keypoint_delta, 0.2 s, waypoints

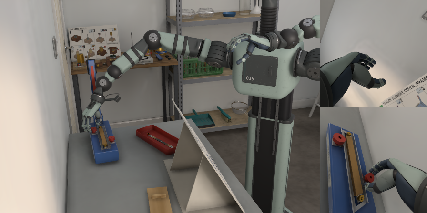R -318 672 1443, 0 100 0, -62 0 -79, 32, tips 12 17 104, 20 61 105, 5 61 105, -8 34 55. L 235 303 1189, -73 64 -24, 60 77 20, 49, tips 12 -8 104, 17 -70 105, 4 -70 105, -11 -71 102. Base. Camera 755, -1 37 93, 100 4 0

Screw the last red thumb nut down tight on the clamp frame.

R499500500497501494504501505t500504500i500497500m500497500r500500500 L499500500503503501498496500t500500500i500500500m500500500r500500500 B500500500
